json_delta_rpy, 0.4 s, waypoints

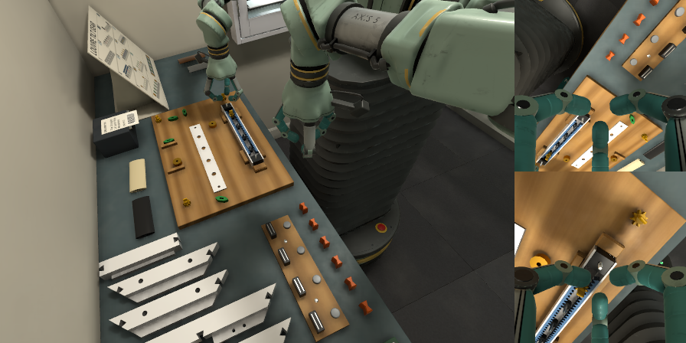R 388 -216 835, 3 -1 -100, -100 -5 -3, 24, tips 0 -20 132, 17 9 133, -18 10 133. L 342 206 970, 0 0 -100, 39 92 0, 24, tips 0 20 132, 17 -10 133, -17 -10 132. Base. Camera 558 547 1368, -20 -61 -77, -91 40 -8

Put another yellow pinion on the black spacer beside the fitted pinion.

{"right": {"position": {"x": -6.5, "y": -77.8, "z": -5.3}, "rotation": {"roll": 0.4, "pitch": 1.8, "yaw": -2.5}, "thumb": {"thumb_x": 0.0, "thumb_y": 0.0, "thumb_z": 1.0}, "index": {"index_x": 0.1, "index_y": 0.2, "index_z": -0.1}, "middle": {"middle_x": 0.9, "middle_y": -0.1, "middle_z": 0.0}}, "left": {"position": {"x": -0.2, "y": -0.8, "z": 0.2}, "rotation": {"roll": 0.1, "pitch": 0.0, "yaw": 0.0}, "thumb": {"thumb_x": 0.0, "thumb_y": 0.0, "thumb_z": -0.8}, "index": {"index_x": 0.3, "index_y": 0.0, "index_z": 0.3}, "middle": {"middle_x": -0.3, "middle_y": -0.1, "middle_z": 0.1}}, "base": {"forward": 0.0, "left": -0.1, "turn_left": 0.0}}
